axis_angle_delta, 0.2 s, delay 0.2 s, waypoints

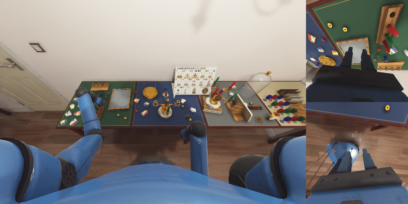R 320 -216 992, 18 0 -98, 28 -96 5, 35. L 597 418 962, 25 -16 -95, 37 93 -6, 28. Base. Head -1 54. Camera 103 -1 1681, 58 -1 -81, -1 -100 0

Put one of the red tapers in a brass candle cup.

right position: 0.1 0.1 0.0
left position: 0.1 11.0 -3.0; rotation: 0.18 -0.23 0.96 13.7
base: 0.0 0.0 0.0
head: 0.8 0.1
